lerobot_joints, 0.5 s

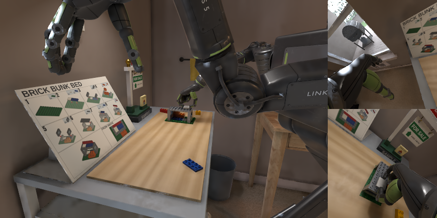R joints 70 118 -91 130 53 -43 56, 297 -493 89, 2 2 -100, 91 -41 1, 16, tips 17 25 107, 17 67 108, 6 45 64, -10 43 57, -22 42 51. L joints 75 -23 16 84 -31 -115 -13, 582 135 337, 0 0 -100, -100 0 0, 96, tips 15 12 123, 21 -106 124, 4 -106 125, -13 -107 122, -28 -104 102. Torso joints 343. Base. Camera 510 443 348, -9 -96 -27, -100 9 0
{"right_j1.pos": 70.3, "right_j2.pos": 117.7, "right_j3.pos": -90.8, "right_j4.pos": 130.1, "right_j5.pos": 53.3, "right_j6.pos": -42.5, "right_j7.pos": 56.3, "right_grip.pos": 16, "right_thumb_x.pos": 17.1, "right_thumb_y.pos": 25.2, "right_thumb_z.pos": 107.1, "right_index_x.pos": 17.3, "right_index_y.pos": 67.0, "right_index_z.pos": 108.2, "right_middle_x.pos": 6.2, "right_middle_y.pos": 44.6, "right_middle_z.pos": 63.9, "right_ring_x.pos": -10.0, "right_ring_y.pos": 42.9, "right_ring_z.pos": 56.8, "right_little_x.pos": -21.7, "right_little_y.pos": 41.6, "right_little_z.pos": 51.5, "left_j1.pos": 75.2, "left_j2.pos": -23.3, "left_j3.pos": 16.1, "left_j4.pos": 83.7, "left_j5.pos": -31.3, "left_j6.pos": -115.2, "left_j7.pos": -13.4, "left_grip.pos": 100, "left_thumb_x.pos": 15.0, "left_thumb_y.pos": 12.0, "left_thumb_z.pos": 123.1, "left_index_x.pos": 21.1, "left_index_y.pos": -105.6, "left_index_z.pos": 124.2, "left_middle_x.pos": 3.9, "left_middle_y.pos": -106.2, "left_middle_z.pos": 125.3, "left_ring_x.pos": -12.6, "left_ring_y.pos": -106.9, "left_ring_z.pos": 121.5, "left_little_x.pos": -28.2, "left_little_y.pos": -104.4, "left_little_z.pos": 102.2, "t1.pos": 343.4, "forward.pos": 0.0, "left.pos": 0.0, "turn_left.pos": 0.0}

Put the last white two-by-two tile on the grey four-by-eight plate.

{"right_j1.pos": 69.8, "right_j2.pos": 118.0, "right_j3.pos": -91.7, "right_j4.pos": 127.4, "right_j5.pos": 57.5, "right_j6.pos": -37.1, "right_j7.pos": 53.2, "right_grip.pos": 1, "right_thumb_x.pos": 17.4, "right_thumb_y.pos": 37.0, "right_thumb_z.pos": 102.2, "right_index_x.pos": 19.2, "right_index_y.pos": 56.4, "right_index_z.pos": 103.5, "right_middle_x.pos": 6.1, "right_middle_y.pos": 44.7, "right_middle_z.pos": 64.3, "right_ring_x.pos": -10.1, "right_ring_y.pos": 43.1, "right_ring_z.pos": 56.6, "right_little_x.pos": -21.3, "right_little_y.pos": 41.5, "right_little_z.pos": 52.1, "left_j1.pos": 75.2, "left_j2.pos": -23.2, "left_j3.pos": 16.1, "left_j4.pos": 83.7, "left_j5.pos": -31.3, "left_j6.pos": -115.3, "left_j7.pos": -13.4, "left_grip.pos": 100, "left_thumb_x.pos": 15.0, "left_thumb_y.pos": 11.9, "left_thumb_z.pos": 123.1, "left_index_x.pos": 21.1, "left_index_y.pos": -105.6, "left_index_z.pos": 124.2, "left_middle_x.pos": 3.9, "left_middle_y.pos": -106.2, "left_middle_z.pos": 125.3, "left_ring_x.pos": -12.6, "left_ring_y.pos": -106.9, "left_ring_z.pos": 121.5, "left_little_x.pos": -28.2, "left_little_y.pos": -104.4, "left_little_z.pos": 102.2, "t1.pos": 343.5, "forward.pos": 0.0, "left.pos": -0.1, "turn_left.pos": 0.0}
